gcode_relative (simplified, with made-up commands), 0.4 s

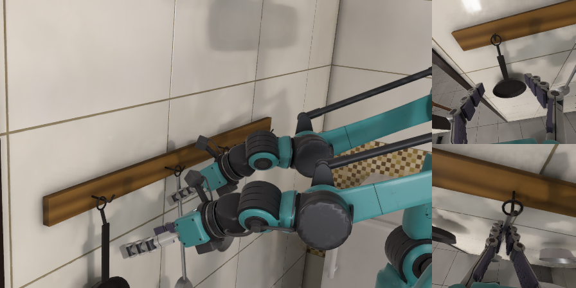R 569 -66 1496, 78 -13 -61, -16 -99 0, 7. L 516 191 1506, 86 -13 -50, -16 -99 -1, 91. Camera 103 1008 1949, 32 -91 -26, -93 -35 8

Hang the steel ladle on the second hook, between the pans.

T1 G91 G1 X11.3 Y-1.9 Z-6.9 A-0.6 B-4.5 C0.0 S0.0
